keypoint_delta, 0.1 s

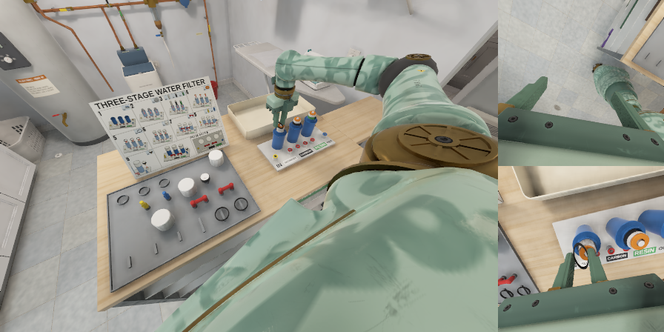R 122 424 548, 1 100 0, 87 -1 50, 23. L -527 241 -196, 0 100 0, 73 0 69, 110. Base. Head -43 52. Camera 575, 0 79 61, 100 0 0

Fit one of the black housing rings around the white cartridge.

R501497501503500502495500497 L500500501 E500500
